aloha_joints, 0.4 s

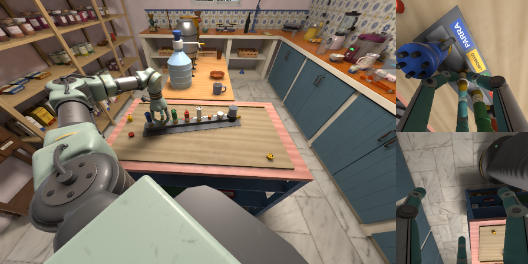R joints 109 69 -86 112 -127 137 83, 396 -381 268, 0 0 -100, 0 100 0, 142, tips 0 -82 147, 71 41 147, -71 41 147. L joints 91 81 -100 90 -119 97 26, 403 562 74, 0 0 -100, 69 73 0, 19, tips 0 18 146, 14 -8 146, -16 -7 147. Torso joints 358. Base. Head 39 46. Camera 87 51 573, 54 43 -73, 62 -78 0
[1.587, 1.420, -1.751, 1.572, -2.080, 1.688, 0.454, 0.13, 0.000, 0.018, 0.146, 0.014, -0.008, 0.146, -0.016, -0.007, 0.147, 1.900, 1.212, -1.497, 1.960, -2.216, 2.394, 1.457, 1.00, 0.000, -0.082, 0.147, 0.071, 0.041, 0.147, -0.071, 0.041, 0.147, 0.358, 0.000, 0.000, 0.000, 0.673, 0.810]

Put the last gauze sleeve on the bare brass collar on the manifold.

[1.587, 1.421, -1.751, 1.573, -2.081, 1.688, 0.454, 0.19, 0.000, 0.022, 0.146, 0.018, -0.012, 0.146, -0.019, -0.009, 0.147, 1.900, 1.212, -1.497, 1.960, -2.217, 2.394, 1.457, 1.00, 0.000, -0.082, 0.147, 0.071, 0.041, 0.147, -0.071, 0.041, 0.147, 0.358, 0.000, 0.000, 0.000, 0.674, 0.810]
